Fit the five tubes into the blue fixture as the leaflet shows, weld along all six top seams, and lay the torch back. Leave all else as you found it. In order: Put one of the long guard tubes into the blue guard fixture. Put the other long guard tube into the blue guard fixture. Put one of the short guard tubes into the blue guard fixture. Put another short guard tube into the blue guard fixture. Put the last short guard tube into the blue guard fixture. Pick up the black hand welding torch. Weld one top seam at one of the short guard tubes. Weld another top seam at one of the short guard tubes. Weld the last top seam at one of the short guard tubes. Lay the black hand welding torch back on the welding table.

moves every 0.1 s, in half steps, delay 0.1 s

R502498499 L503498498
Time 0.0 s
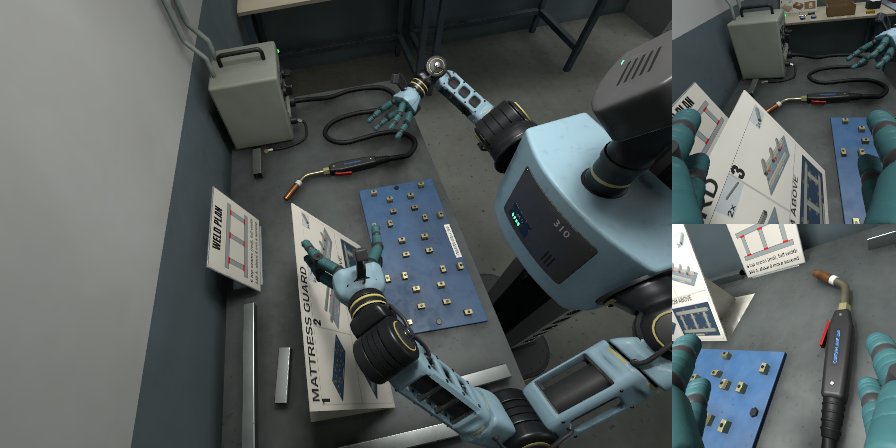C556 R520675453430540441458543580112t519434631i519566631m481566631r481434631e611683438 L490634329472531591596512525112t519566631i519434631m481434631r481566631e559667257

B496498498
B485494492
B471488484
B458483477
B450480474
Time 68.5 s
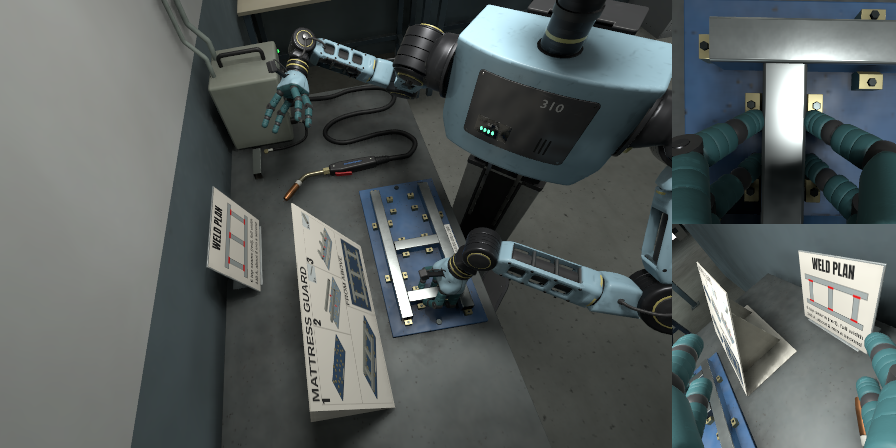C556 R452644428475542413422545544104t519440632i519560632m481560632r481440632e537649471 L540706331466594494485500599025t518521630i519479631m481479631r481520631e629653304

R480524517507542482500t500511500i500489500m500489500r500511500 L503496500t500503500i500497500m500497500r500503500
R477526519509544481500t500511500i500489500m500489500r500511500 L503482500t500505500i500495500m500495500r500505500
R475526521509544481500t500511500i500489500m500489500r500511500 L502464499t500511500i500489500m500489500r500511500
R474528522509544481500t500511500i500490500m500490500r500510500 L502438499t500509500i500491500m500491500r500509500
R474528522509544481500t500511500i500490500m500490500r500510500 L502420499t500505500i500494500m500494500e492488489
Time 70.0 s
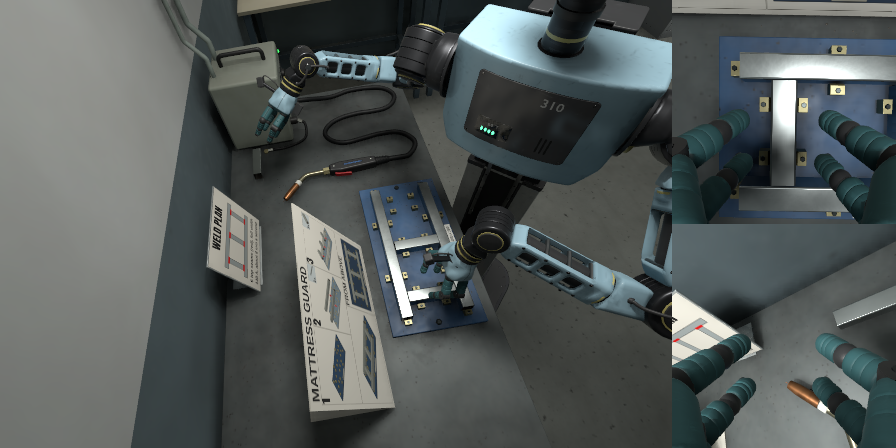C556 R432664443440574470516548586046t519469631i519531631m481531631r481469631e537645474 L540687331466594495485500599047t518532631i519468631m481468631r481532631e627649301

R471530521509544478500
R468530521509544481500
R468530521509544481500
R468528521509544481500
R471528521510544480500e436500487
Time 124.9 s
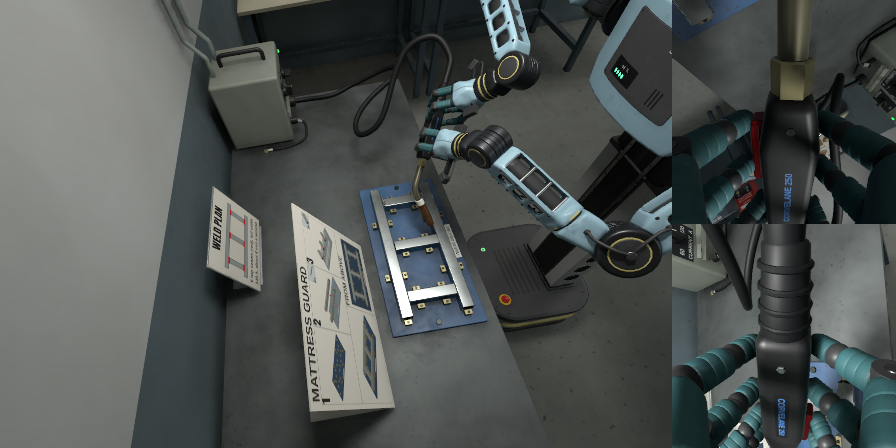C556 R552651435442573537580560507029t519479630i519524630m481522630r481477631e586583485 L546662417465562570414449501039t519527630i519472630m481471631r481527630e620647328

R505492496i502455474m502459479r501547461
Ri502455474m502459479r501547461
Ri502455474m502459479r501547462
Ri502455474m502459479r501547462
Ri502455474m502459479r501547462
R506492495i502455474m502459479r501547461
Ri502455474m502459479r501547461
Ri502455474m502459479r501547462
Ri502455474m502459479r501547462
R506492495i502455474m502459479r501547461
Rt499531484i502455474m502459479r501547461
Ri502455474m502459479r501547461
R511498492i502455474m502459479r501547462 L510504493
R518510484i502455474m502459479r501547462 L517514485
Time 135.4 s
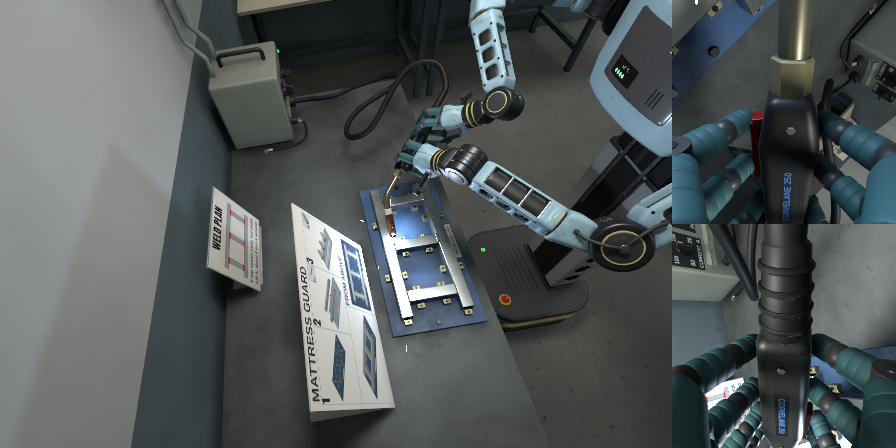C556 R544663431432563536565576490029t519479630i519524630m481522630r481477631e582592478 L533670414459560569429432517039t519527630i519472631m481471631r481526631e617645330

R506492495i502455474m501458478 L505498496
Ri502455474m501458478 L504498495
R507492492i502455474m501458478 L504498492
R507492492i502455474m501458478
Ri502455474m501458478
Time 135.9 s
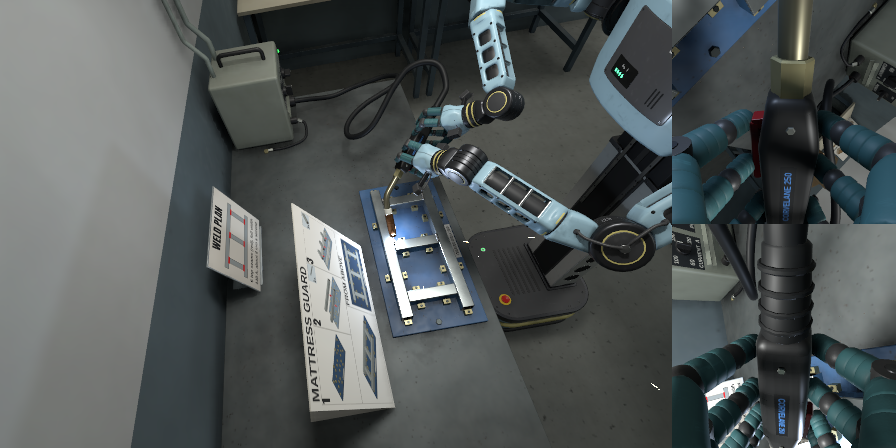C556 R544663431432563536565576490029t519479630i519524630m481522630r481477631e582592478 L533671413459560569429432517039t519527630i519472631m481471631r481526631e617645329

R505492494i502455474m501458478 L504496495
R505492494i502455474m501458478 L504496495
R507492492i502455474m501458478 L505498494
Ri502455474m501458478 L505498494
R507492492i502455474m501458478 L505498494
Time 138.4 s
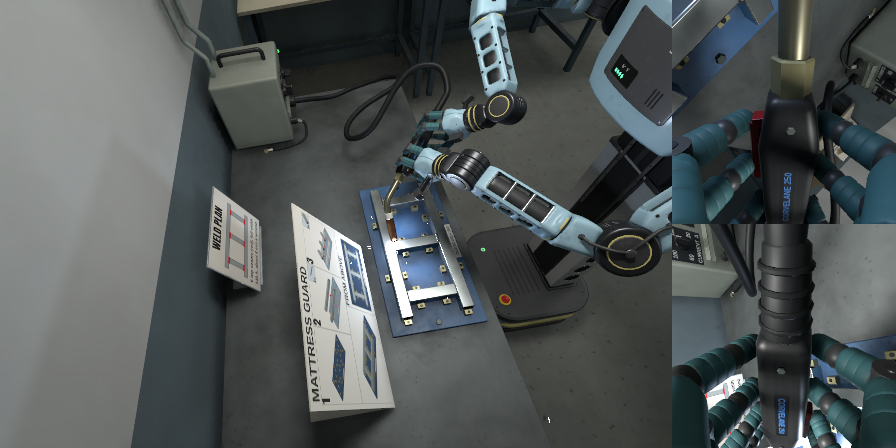C556 R544663427432563536565576490029t519479630i519524630m481522630r481477631e581593475 L533671410459560569429432517039t519527630i519472631m481471631r481526631e618645327

Ri502455474m501458478 L504498495
Ri502455474m501458478 L504496495
R505492494i502455474m501458478 L504496495
Ri502455474m501458478 L504496495
R507492492i502455474m501458478 L505498494
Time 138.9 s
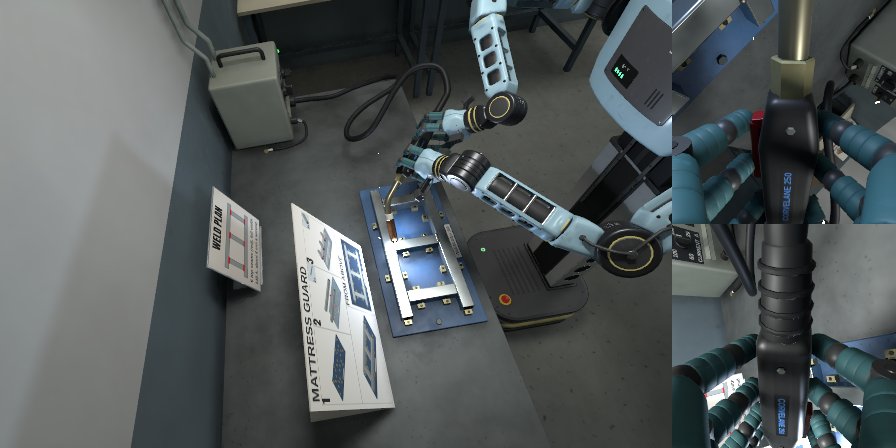C556 R544663426432563536565576490029t519479630i519524630m481522630r481477631e581593474 L534670409459560569429432517039t519527630i519472631m481471631r481526631e619645327

Ri502455474m501458478 L505498494
Ri502455474m501458478
R505492494i502455474m501458478 L504496495
R505492494i502455474m501458478 L504498495
Ri502455474m501458478 L504498495
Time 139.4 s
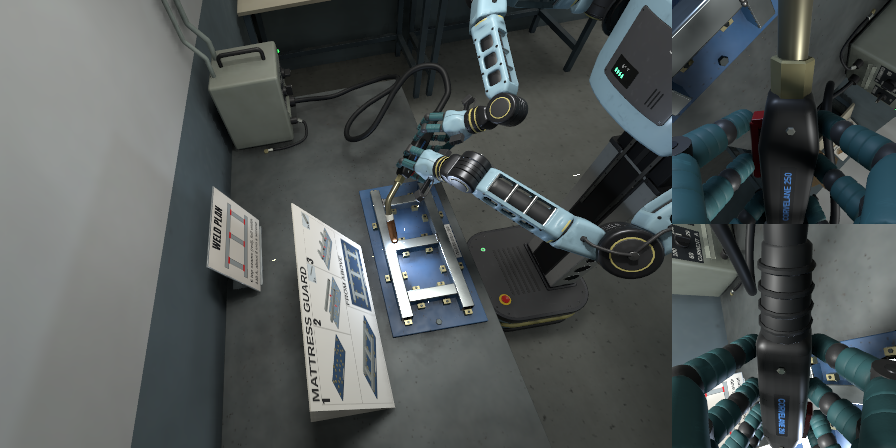C556 R544663426432563536565576490029t519479630i519524630m481522630r481477631e581593473 L534670409459560569429432517039t519527630i519472631m481471631r481526631e619645326

R507492492i502455474m501458478 L504498495
Ri502455474m501458478
R506492495i502455474m501458478
Ri502455474m501458478
Ri502455474m501458478
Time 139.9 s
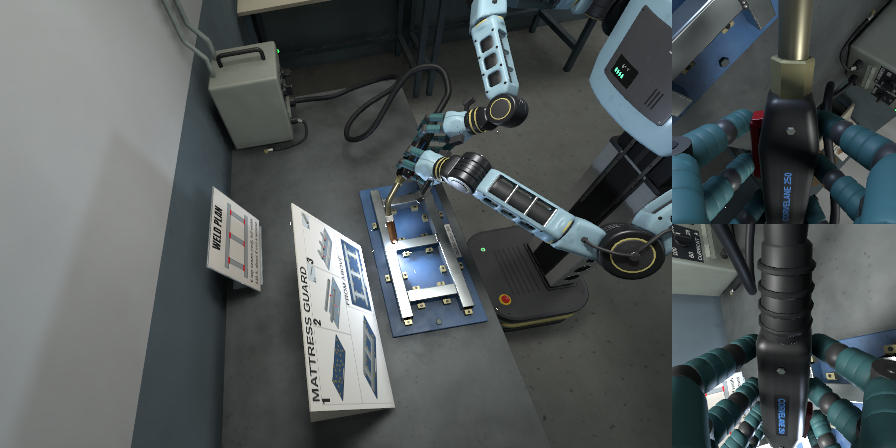C556 R544663425432563536565576490029t519479630i519524630m481522630r481477631e581593473 L534671408459560569429432517039t519527630i519472631m481471631r481526631e619645326

Ri502455474m501458478
Ri502455474m501458478
R506486501i502455474m501458478 L504492502t500494499i500510498m500509498r500491498
R503476510i502455474m501458478 L501482512t500501500i500501500m500501500r500501500
R504472502506494508500i502455474m501458478 L501476502500500503500t500502500i500498500m500498500r500502500
R506476478503492510500i502455474m501458478e500488480 L505478476496496505500t500504500i500496500m500496500r500504500
R511486450499488513500i502455474m501458478e498498460 L510484446493494508500t500510500i500490500m500491500r500511500
R513494426498486514500i502455474m501458478e497504445 L514490425492492509500t500514500i500489500m500490500r500514500
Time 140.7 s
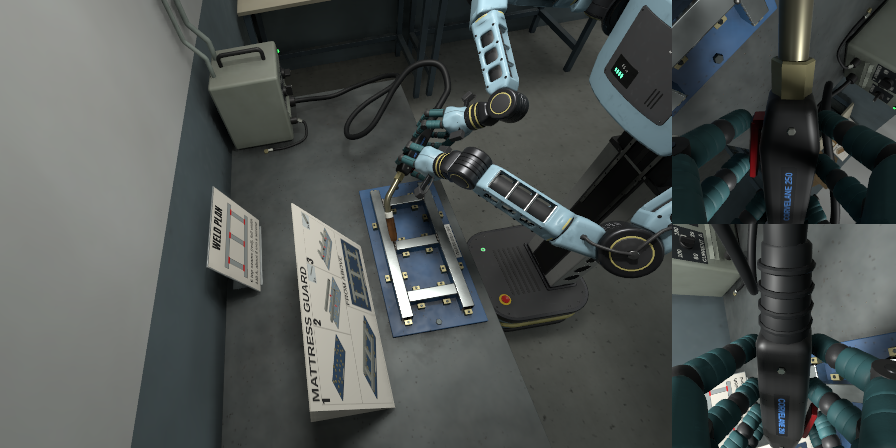C556 R544660425430563535564576490029t519479630i519524630m481522630r481477631e581592473 L533668407457561567430431518046t519531630i519469631m481465631r481530631e619644324

R513506416498486514500i502455474m501458478e497514435 L516500414492492509500t500509500m500490500r500510500
R512518415497486517500i502455474m501458478e498528427 L515514412492492509500i500496500m500497500
R511526420497486517500i502454474m501458478e501532430 L514524418492492509500m500501500r500501500
R512530429498486514500i502454474m501458478e504530435 L511528427492492509500m500503500
R510524446499488513500i502454474m501458478e505522449 L510524446493494508500
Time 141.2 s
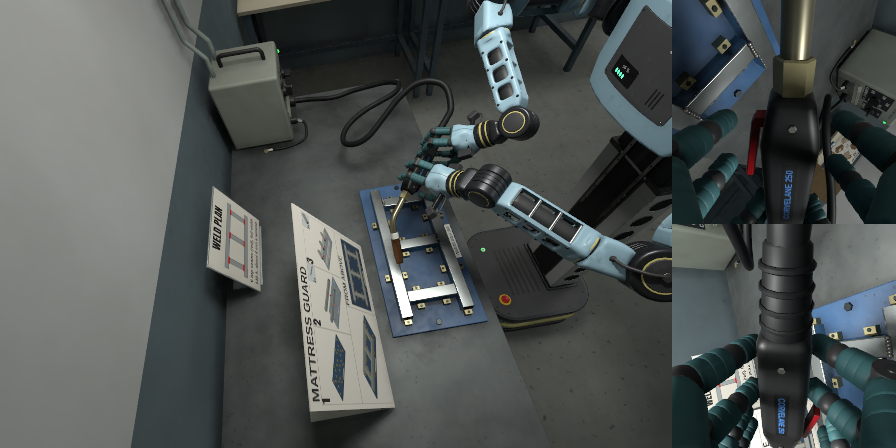C556 R545665408424560527559580488029t519479630i519524631m481522630r481477631e581597460 L535670389449562560433428518066t519541631i519459631m481457631r481541631e628645312

Ri502454473m501458478e504516468 L506512468
Ri502454473m501458478
R508496497i502454473m501458478 L504500499
Ri502454473m501458478
Ri502454473m501458478
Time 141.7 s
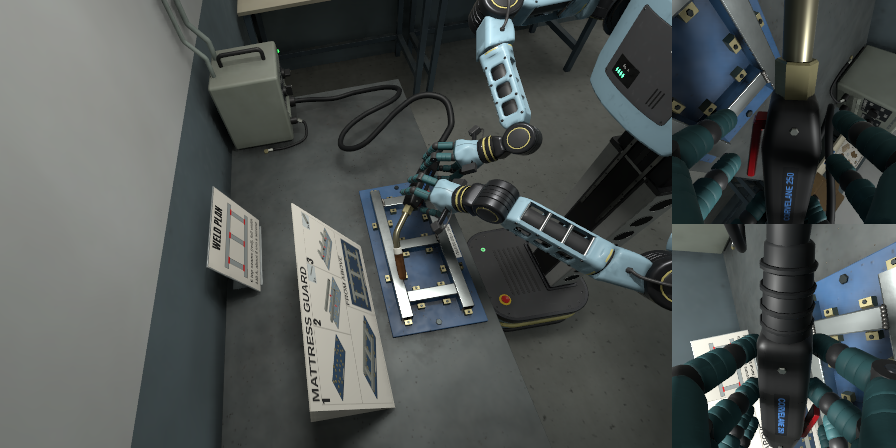C556 R545668403422558523557581488029t519479630i519524631m481522630r481477631e581599457 L536672384447562558435426518066t519541631i519459631m481459631r481541631e630644311

Ri502454474m501458478
Ri502454474m501458478
Ri502454474m501458478
Ri502454474m501458478 L504496502
R504492499i502454474m501458478
Ri502454474m501458478
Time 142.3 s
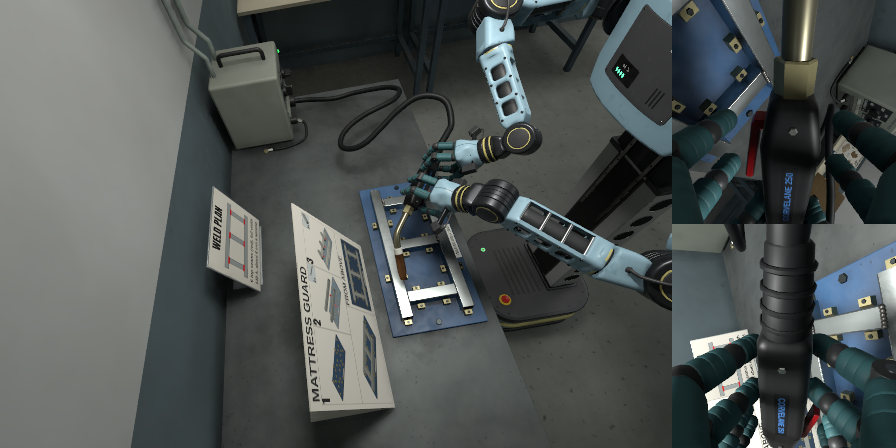C556 R545668403422558523557581488029t519479630i519524631m481522630r481477631e581600457 L536672384447562558435426518066t519541631i519459631m481459631r481541631e630644311

Ri502454474m501458478
Ri502454474m501458478
Rt499529485i502454474m501458478
Ri502454473m501458478 Lt500493500i500506500m500506500r500494500e494510502
R510496500i502454474m501458478 L503500500498502501500t500487500i500512500m500512500r500488500
R511500502i502454474m501458478 L501504502497504502500t500487500i500512500m500512500r500488500
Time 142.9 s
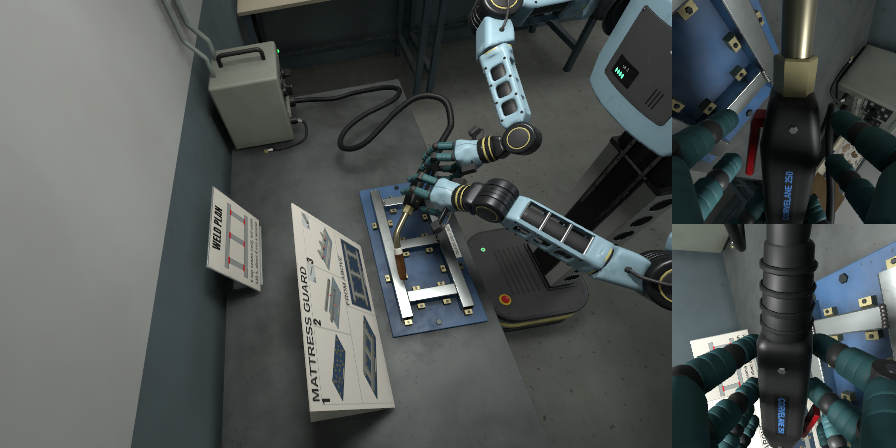C556 R545668403422558523557581487029t519479630i519524631m481522630r481477631e581600457 L536672384447562558435427518060t519538631i519462631m481461631r481539631e630645311

R513504501i502454474m501458478 L504506502t500488500i500512500m500508500r500488500
R516506501i502454473m501459478 L510508503t500501500i500501500m500503500r500499500
R516506501i502454473m501459478 L511508502498500501500t500497499i500508498m500512498r500492498
R514502499i502454473m501459478 L508506501t500491497i500518495m500521495r500485496
R512500499i502454473m501459478 L506502501t500487497i500521494m500524494r500480494
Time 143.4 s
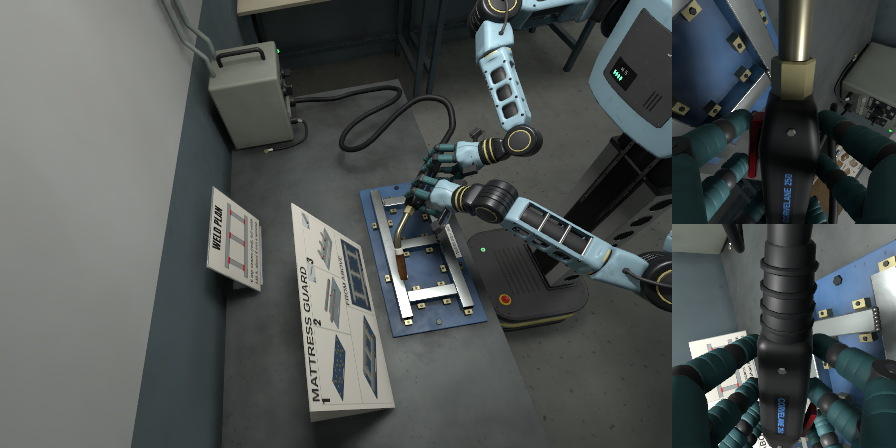C556 R547670403422558523557581487029t519479630i519524631m481522630r481477631e581602457 L537674385447562558436426521041t519528630i519471631m481468631r481528631e630646311

Ri502454473m501459478 L504502499m500518495
Ri502454473m501459478 Li500520494
Ri502454473m501459478 L504498499r500483495
Ri502454473m501459478
R507494500i502454473m501459478
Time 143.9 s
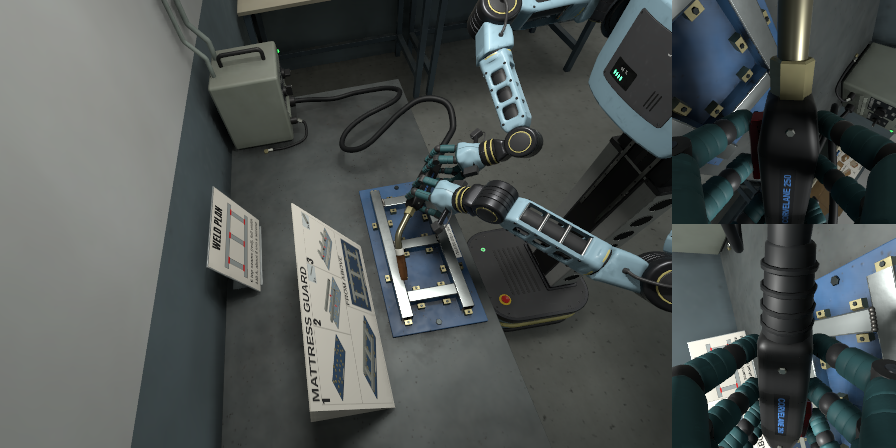C556 R547671403422558523557581487029t519479630i519524631m481522630r481477631e581602457 L537675385447562558436426521039t519527630i519472631m481470631r481526630e630646311

Ri502454473m501459478
Ri502454473m501459478
R510500493i502454473m501459478 L505504494
R513512481i502454473m501459478 L509514481
R515516477i502454473m501459478 L512520476
R513510481i502454473m501459478
Ri502454473m501459478 L506504491
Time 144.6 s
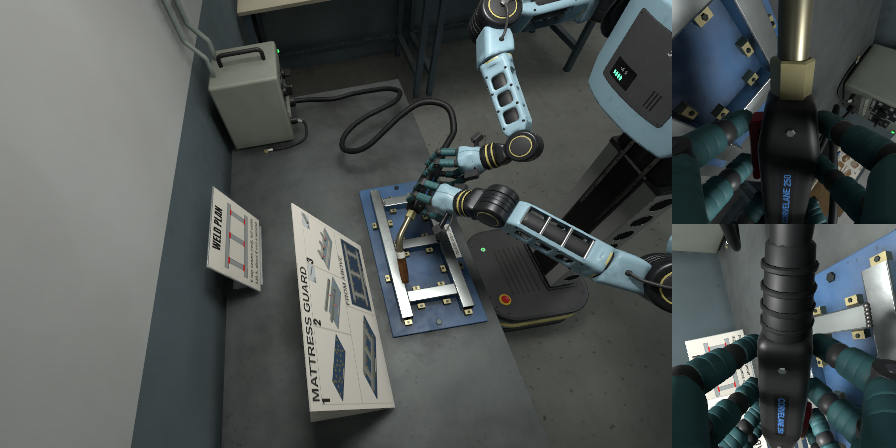C556 R548673401422558523557581487029t519479630i519524631m481522630r481477631e582605454 L538678382447562558436426521039t519527630i519472631m481470631r481526630e632646309

Ri502454473m501459478
R507494500i502454473m501459478 L503498500
Ri502454473m501459478 L504498499
R508494497i502454473m501459478 L505498496
R508494494i502454473m501459478 L504496495
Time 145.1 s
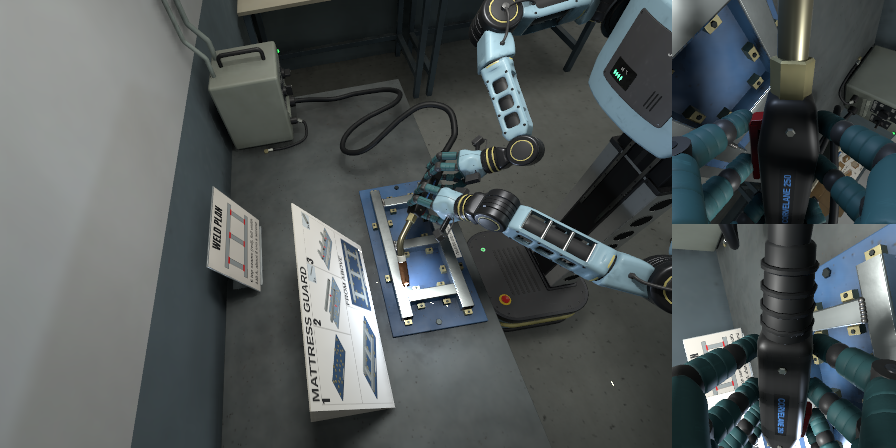C556 R548674400422558523557581487029t519479630i519524631m481522630r481477631e582605453 L538678382447562558436426521039t519527630i519472631m481470631r481526630e633646309

Ri502454473m501459478
R506494495i502454473m501459478 L502496496
Ri502454473m501459478 L503498498
R508494497i502454473m501459478 L505498496
R509494496i502454473m501459478 L505498496
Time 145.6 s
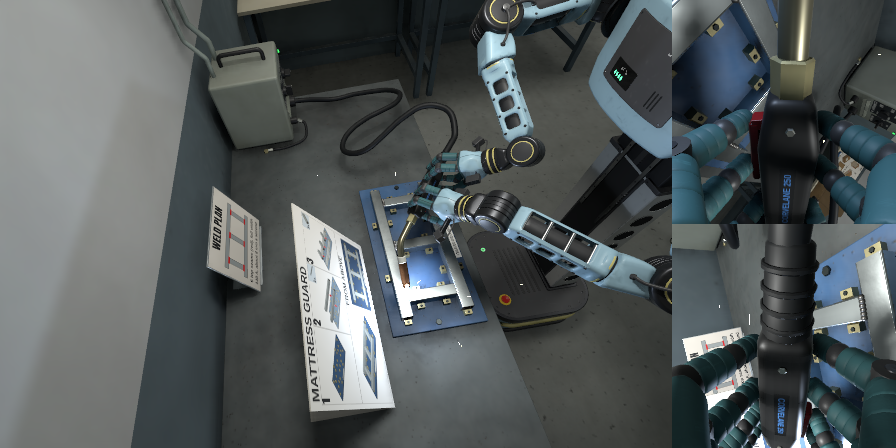C556 R548674399422558523557581487029t519479630i519524631m481522630r481477631e582605453 L538678381447562558436426521039t519527630i519472631m481470631r481526630e633646309

Ri502454473m501459478 L504496495
R506494495i502454473m501459478
R506494495i502454473m501459478 L504498495
Ri502454473m501459478
R508494497i502454473m501459478 L505498496
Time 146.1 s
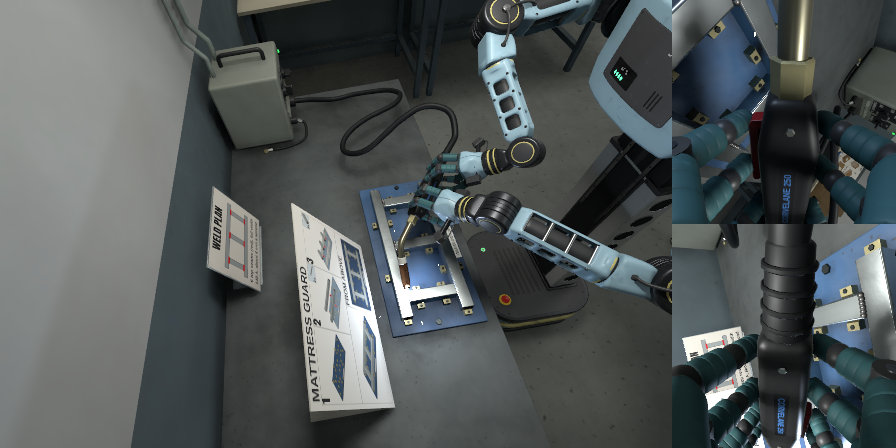C556 R548674399422558523557581487029t519479630i519524631m481522630r481477631e582605452 L538678380447562558436426521039t519527630i519472631m481470631r481526630e633646308

R508494497i502454473m501459478 L505496496
R508494497i502454473m501459478
R506494495i502454473m501459478 L502496496
R506494495i502454473m501459478 L502498496
R506494495i502454473m501459478 L504498495
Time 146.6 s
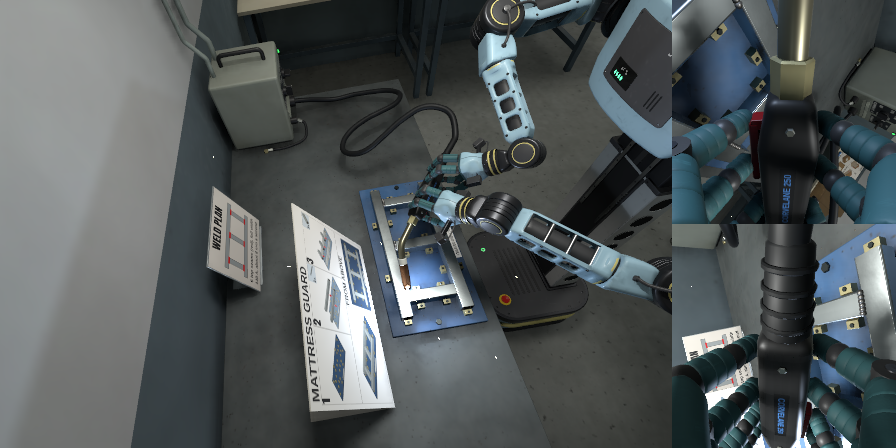C556 R548674398422558523557581487029t519479630i519524631m481522630r481477631e582605452 L538678380447562557436426521039t519527630i519472631m481470631r481526630e633646308

Ri502454473m501459478
R509494496i502454473m501459478 L505496496
Ri502454473m501458478
R508494497i502454473m501459478 L503496498
R506494495i502454473m501459478 L502498496
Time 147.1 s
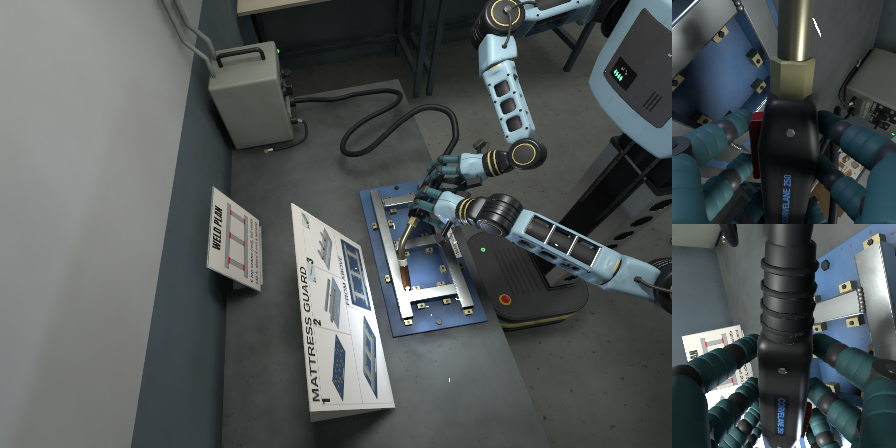C556 R549674397422558523557581487029t519479630i519524631m481522630r481477631e582606451 L538678379447562557436426521039t519527630i519472631m481470631r481526630e634646307

Ri502454473m501459478 L504498495
R508494494i502454473m501459478
Ri502454473m501459478 L505496496
Ri502454473m501459478 L505496496
R508494497i502454473m501459478
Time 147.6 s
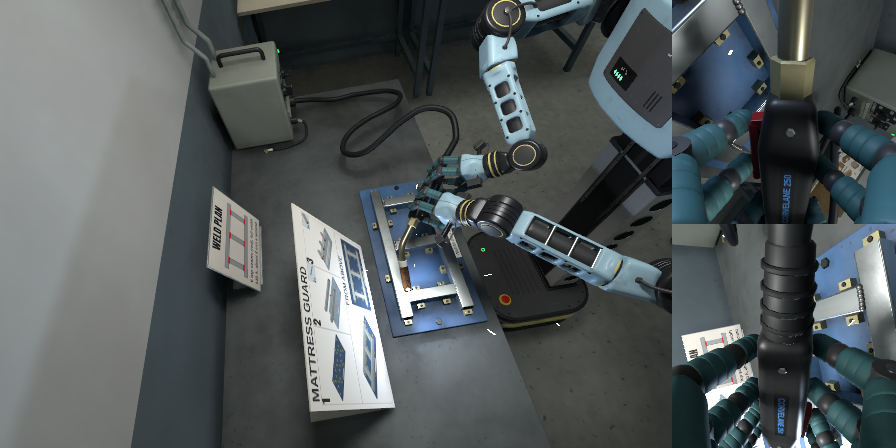C556 R549674396422558523557581487029t519479630i519524631m481522630r481477631e583606450 L538678378447562558436426521039t519527630i519472631m481470631r481526630e634646307

R508494497i502454473m501459478 L503498498
R506494495i502454473m501459478 L502498496
Ri502454473m501459478
R506494495i502454473m501459478 L504496495
Ri502454473m501459478
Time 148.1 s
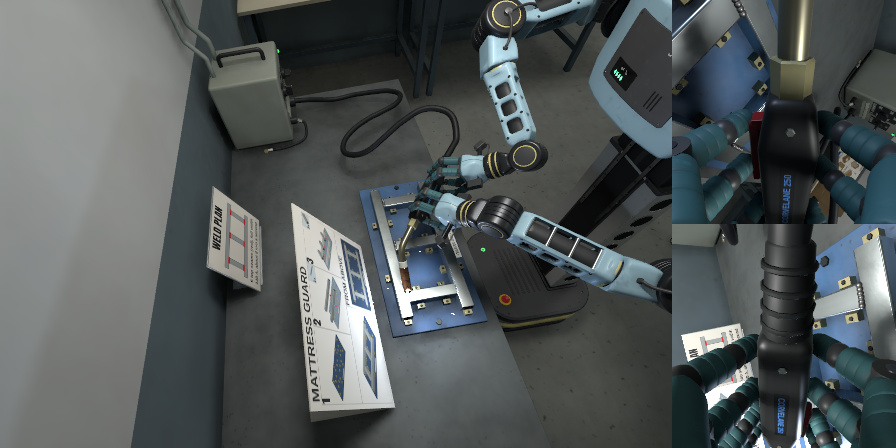C556 R549674396422558523557581487029t519479630i519524631m481522630r481477631e583606450 L538678377447562558436426521039t519527630i519472631m481470631r481526630e634645307

R508494497i502454473m501459478 L505496496
R508494497i502454473m501459478
R508494497i502454473m501459478 L505498496
R508494497i502454473m501459478
R506494495i502454473m501459478 L504498495
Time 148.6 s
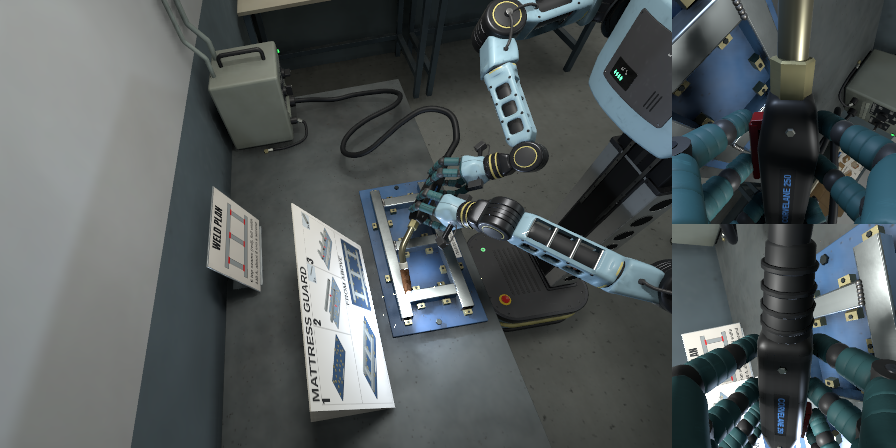C556 R549674395422558523557581487029t519479630i519524631m481522630r481477631e583606449 L539678377447562557436426521039t519527630i519472631m481470631r481526630e635645306

R506494495i502454473m501459478
Ri502454473m501459478
R508494497i502454473m501458478 L503496498
R508494497i502454473m501459478 L503496498
Ri502454473m501459478
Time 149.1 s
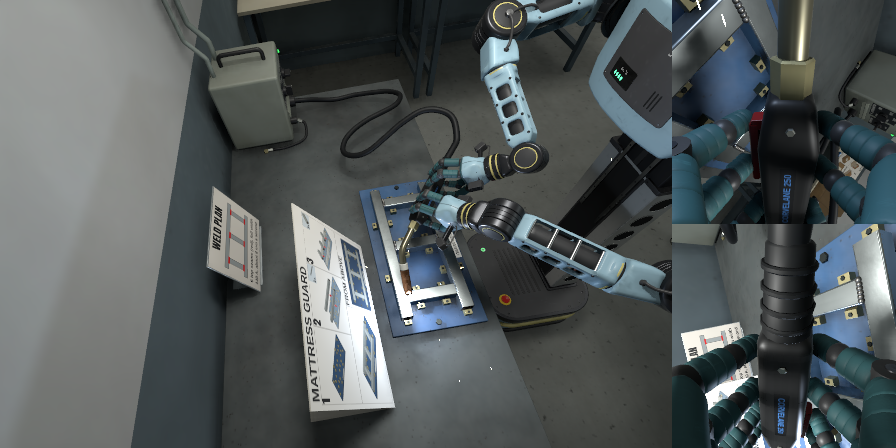C556 R549674394422558523557581487029t519479630i519524631m481522630r481477631e583606449 L539678376447562558436426521039t519527630i519472631m481470631r481526630e635645306

Ri502454473m501459478
Ri502454473m501459478
Ri502454473m501459478
Ri502454473m501459478
R507492500i502454473m501459478 Lt500492498i500516496m500514497r500487497
R506484508i502454473m501459478 L502488509t500497499i500505499m500505499r500496499
R506474518510494503500i502454473m501459478 L503478518t500501500i500499500m500499500r500501500
R518454524513492498500i502454473m501458478 L515464524504500495500t500503500i500497500m500497500r500503500
R532438524516492491500i502454473m501458478 L532452524508498487500t500505500i500496500m500496500r500505500
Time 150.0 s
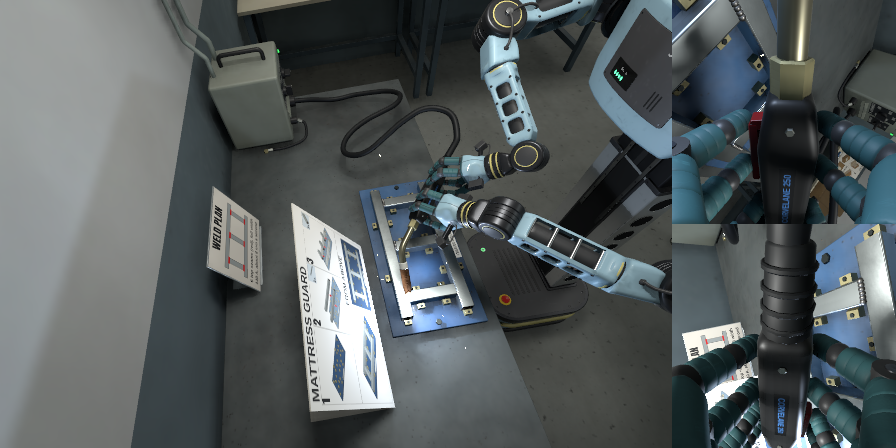C556 R549672395422558523557581487029t519479630i519524631m481522630r481477631e583605450 L538677377447562558436426521041t519528630i519470631m481469631r481527630e634645306

R544424520518490484500i502454473m501459478 L547444523512496479500t500513501i500488500m500490500r500514500
R550424518520490480500i502454473m501459478 L555444521514496475500t500511501m500491500r500512500
R550432518522490476500i502454473m501458478e500456517 L558456522514496472500i500493501m500492500r500509501
R547446517522490476500i502454473m501458478e503456508 L557470520513496471500i500498500m500499500
R543460515520490480500i502454473m501458478e506456501 L553484518511498475500m500502500
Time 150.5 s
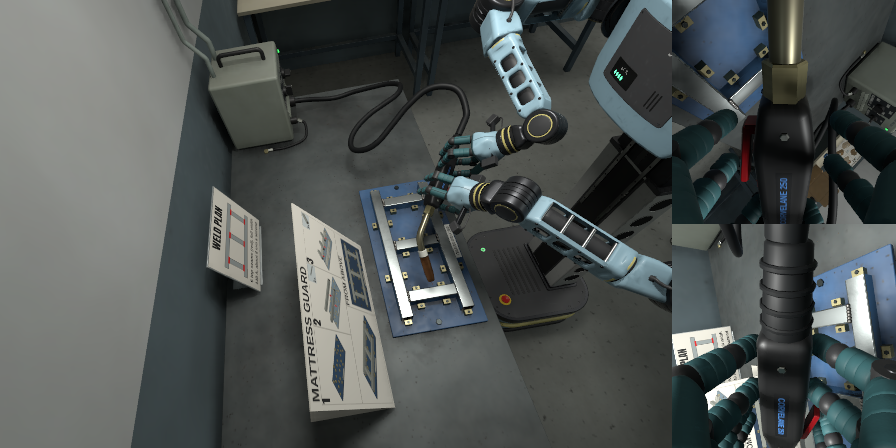C556 R556660400431568525569572495029t519479630i519524631m481522630r481477631e581597457 L547667382454565561426435514065t519540631i519459631m481456631r481540631e634643304

R537472510518492484500i502454473m501458478e506460495 L543492515511498477500
R526480505i502454473m501458478e506474491 L530496510
Ri502454473m501458478e505482489
Ri502454473m501458478 L508498501m500501500
Ri502454473m501458478
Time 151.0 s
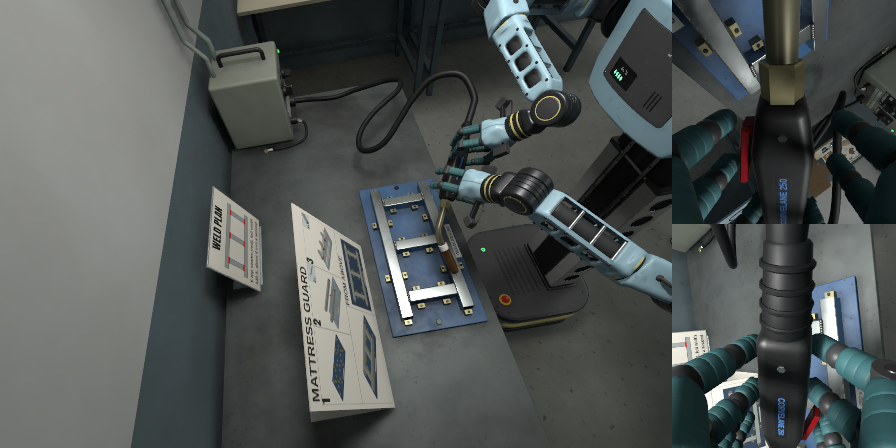C556 R562656403440575528579562501029t518479630i519524631m481522630r481477631e582591458 L555665385462567564417445508065t519541631i519459631m481458631r481541631e635643303

Ri502454473m501458478
Ri502454473m501458478 L504498499
R504494499i502454473m501458478 L503498500500498500500t500488500i500512500m500512500r500489500
R502498499i502454473m501458478 L500500500497494500500
R498502501i502454473m501458478 L497502502496492501500t500488500i500512500m500503500r500489499
R497506502i502454473m501459478 L494506502t500495500i500510500m500497500r500488500
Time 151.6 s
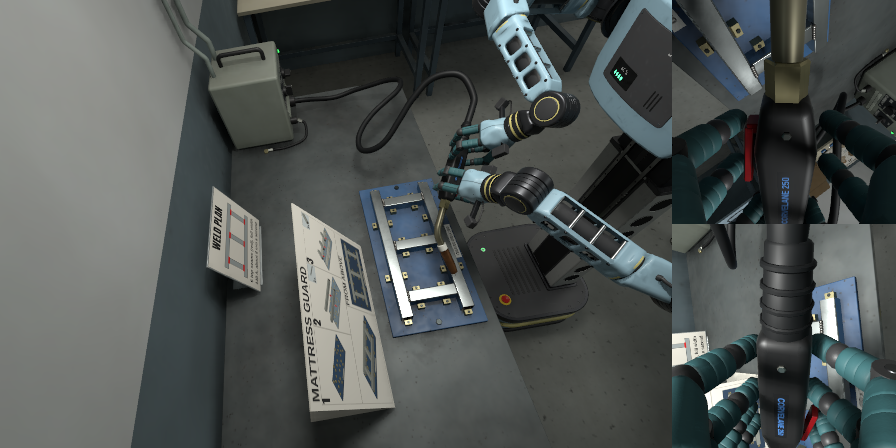C556 R562656403440575528579562501029t518479630i519524631m481522630r481477631e582590458 L554665385462567563416446507047t519531631i519468631m481464631r481533632e635643304

R498506501i502454473m501459478 L494508502t500495500i500499500r500495500
R500506500i502454473m501459478 L494508502t500495500r500495500
R502502499i502454473m501459478 Lt500497500i500507499m500506500r500496499
Ri502454473m501459478 L500502500t500493498i500519496m500517498r500487496
R504496499i502454473m501459478 L503500500t500488496i500529492m500527495r500479493
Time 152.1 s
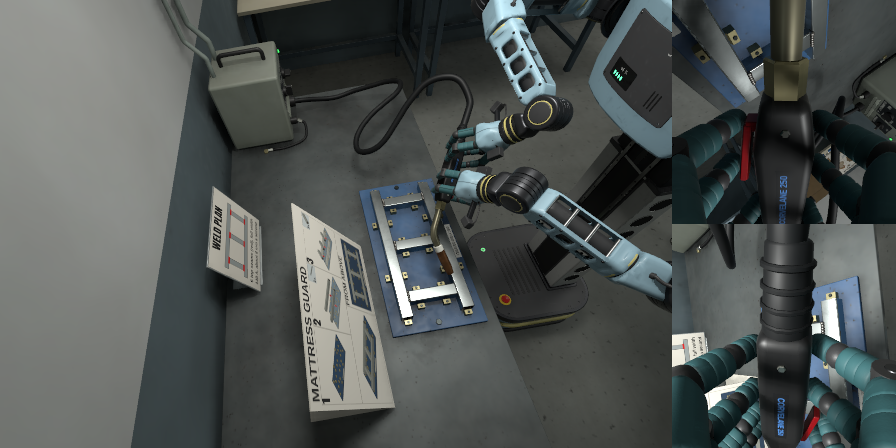C556 R560658403440575528578562501029t518479630i519524631m481522630r481477631e582592459 L553667385460568562416446507042t519525631i519467632m481461631r481525631e634644305

Ri502454473m501459478 Lt500487495i500528491r500478492
Rt500529486i502454473m501459478 Lm500518496
Ri502454473m501459478 Li500526492m500517496
Ri502454473m501459478 Lt500487496
Ri502454472m501459478
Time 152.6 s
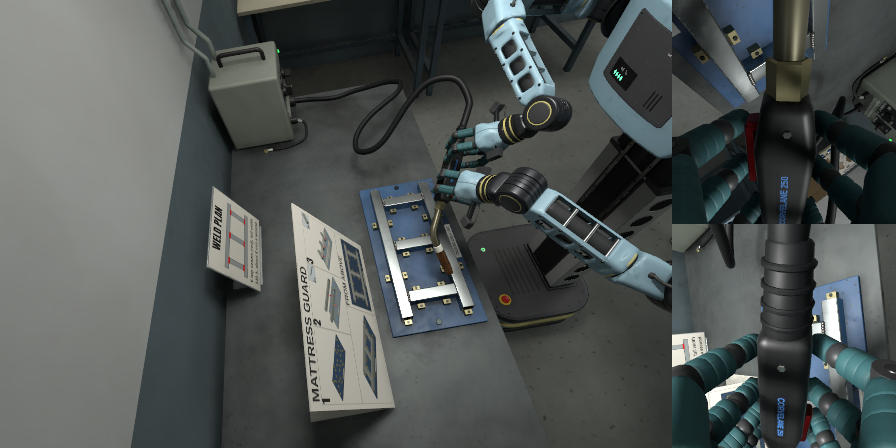C556 R560659403440575528578562501029t519479631i519524631m481522630r481477631e582592459 L552668385460568562416446506039t519524630i519469631m481468631r481523630e634644305

Rt499529485i502454472m501459478
R507494500i502454472m501459478 L504498499
R508496501i502454472m501459478 L506500501
R510498503i502454472m501459478 L507502502
R508498501i502454472m501459478
Ri502454472m501459478 L504500502
Ri502454472m501459478
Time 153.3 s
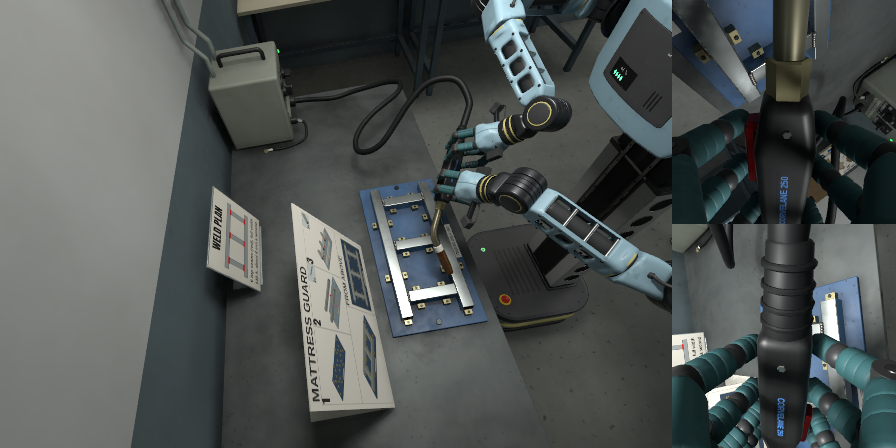C556 R560659404440575528578562501029t519479631i519524631m481522630r481477631e582592459 L553668386460568562416446506039t519524630i519469631m481468631r481523630e634644305

Ri502454472m501459478
Ri502454472m501459478
Ri502454472m501459478 L506498498
R513500491i502454472m501459478 L510504490
R519510481i502454472m501459478 L516514481
R519510481i502454472m501459478 L516514481
R515504487i502454472m501459478 L512510486
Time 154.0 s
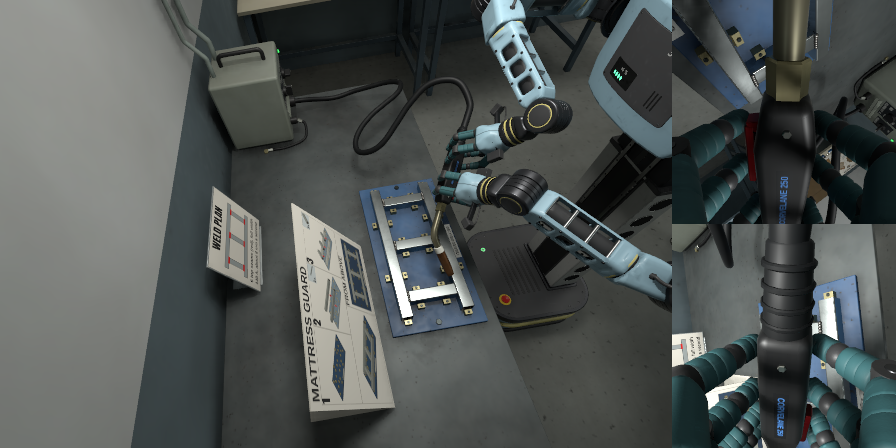C556 R561661402440575528578562500029t519479631i519524631m481522630r481477631e582594456 L554670384460568562416446506039t519524630i519469631m481468631r481523630e637644304

Ri502454472m501459478
Ri502454472m501459478
R506494498i502454472m501459478
Ri502454472m501459478 L503498498
Ri502454472m501459478
